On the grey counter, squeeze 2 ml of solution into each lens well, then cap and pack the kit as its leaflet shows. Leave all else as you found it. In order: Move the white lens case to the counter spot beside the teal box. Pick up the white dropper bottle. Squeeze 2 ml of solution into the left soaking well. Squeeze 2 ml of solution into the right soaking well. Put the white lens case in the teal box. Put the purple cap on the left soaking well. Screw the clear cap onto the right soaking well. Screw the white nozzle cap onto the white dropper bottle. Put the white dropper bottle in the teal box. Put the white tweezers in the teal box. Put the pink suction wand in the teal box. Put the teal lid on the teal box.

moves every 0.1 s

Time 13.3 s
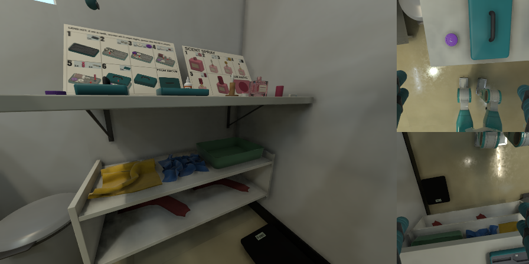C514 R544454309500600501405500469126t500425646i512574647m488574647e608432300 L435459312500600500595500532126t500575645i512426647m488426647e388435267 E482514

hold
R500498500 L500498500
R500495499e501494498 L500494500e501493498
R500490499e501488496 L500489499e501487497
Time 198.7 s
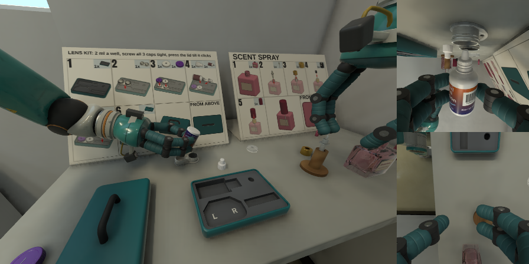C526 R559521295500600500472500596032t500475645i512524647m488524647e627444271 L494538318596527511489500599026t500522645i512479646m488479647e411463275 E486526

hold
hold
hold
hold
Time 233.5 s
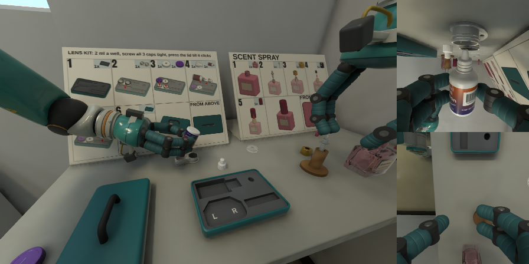C526 R559521295500600500472500596032t500475645i512524647m488524647e627444271 L494538318596527511489500599026t500522645i512479646m488479646e411463275 E486526

hold
hold
hold
hold
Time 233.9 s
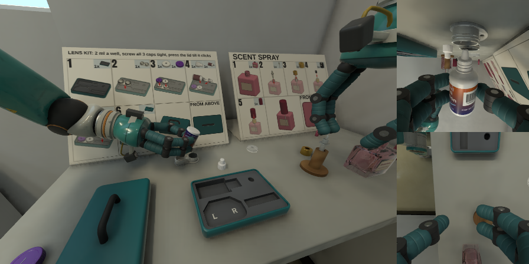C526 R559521295500600500472500596032t500475645i512524647m488524647e627444271 L494538318596527511489500599026t500522645i512479646m488479646e411463275 E486526

hold
hold
hold
hold
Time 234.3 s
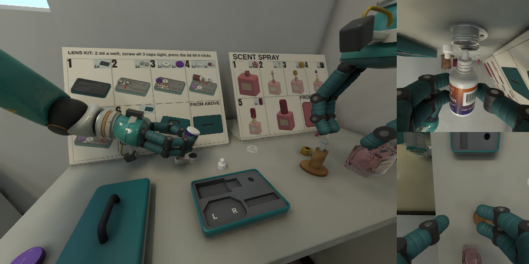C526 R559521295500600500472500596032t500475645i512524647m488524647e627444271 L494538318596527511489500599026t500522645i512479646m488479646e411463275 E486526

hold
hold
hold
hold
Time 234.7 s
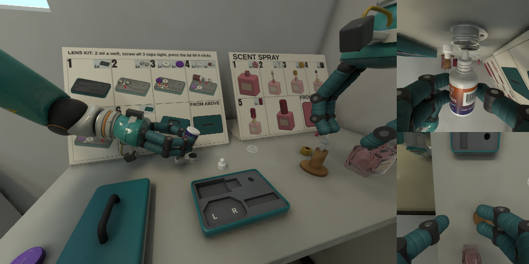C526 R559521295500600500472500596032t500475645i512524647m488524647e627444271 L494538318596527511489500599026t500522645i512479646m488479646e411463275 E486526

hold
hold
hold
hold
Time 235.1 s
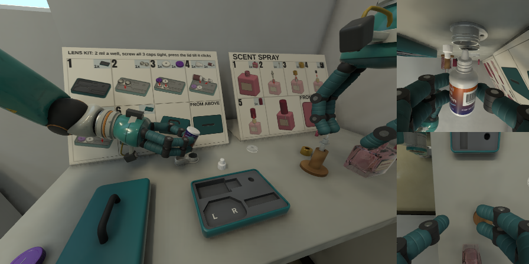C526 R559521295500600500472500596032t500475645i512524647m488524647e627444271 L494538318596527511489500599026t500522645i512479646m488479646e411463275 E486526

hold
hold
hold
hold
